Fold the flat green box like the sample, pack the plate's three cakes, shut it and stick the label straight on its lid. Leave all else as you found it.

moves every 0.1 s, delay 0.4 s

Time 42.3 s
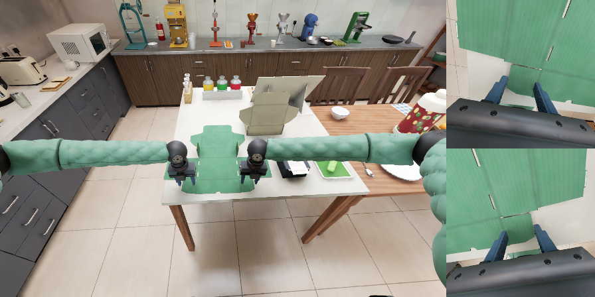C546 R531684370492600499600508502055e647589329 L457685369506600500600494503055e345588320 E498545

R494483499500500511500 L506483499500500489500
R490477498500499512500 L511477499501500488500e492496493
R484475498500499511475e502497499 L516475499501501489474
R477476498500500509500e496498505 L523475500500501490500
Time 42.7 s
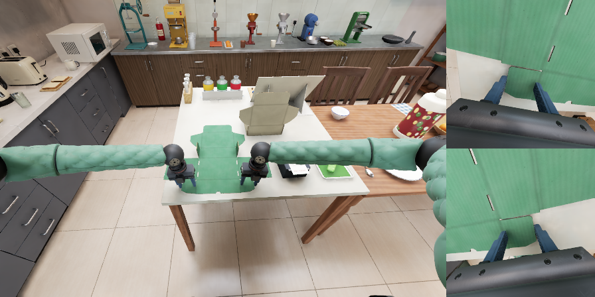C546 R530687370484599499599516502057e649592325 L458687368515599501599485503057e343591317 E498545

R475478499500500507500e491499509 L524478501500500493500
R473485498 L527485500500500496500
R472493499 L529494499500500498500
R470503498500500502500 L531504499500500498500
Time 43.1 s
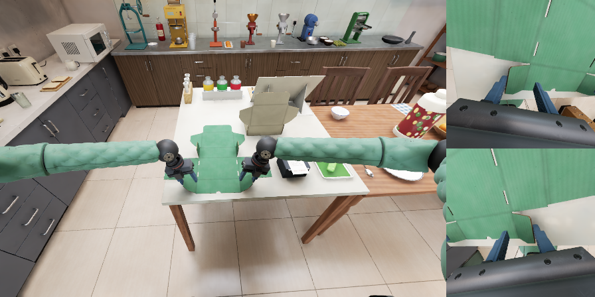C545 R526678371470595499595530502039e653590322 L462678369529596501596471502050e339588314 E498545

R470511498 L530512500500500498500
R476518497500500502500 L523518499500500498500
R484521498500500503500 L516520499501500498500
R493518499e491511503 L507519499501500498500e509512504
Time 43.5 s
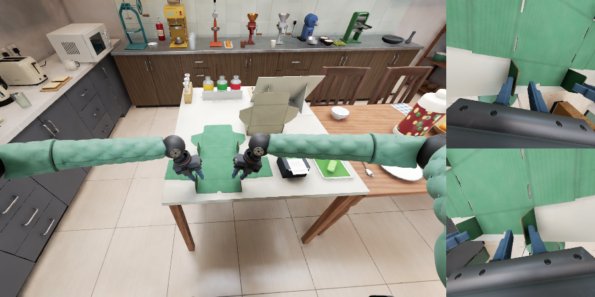C546 R514674370466594499594534502032e649591326 L473674369534594501594466502032e342589317 E498545

R498512498 L502513499
R500506498 L500506499
R501501499 L499500499
R503488499500500498500 L497488499500500502500
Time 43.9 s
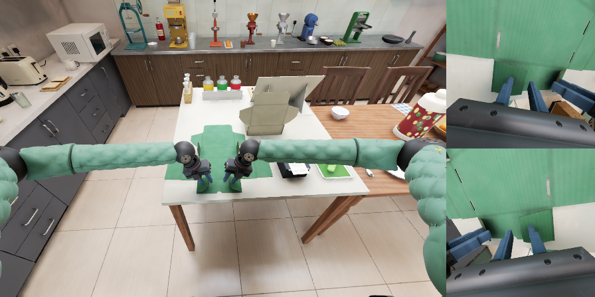C546 R506682370462593499593538502032e642597329 L482682369536593501593464502031e349596321 E498545

R507479499502501495500 L493477499500500504500
R511483499512502493500 L485469499500500507500
R514495498523504491500 L476468501498500509500
R515501497528505490500 L470472520494501511500e503473512
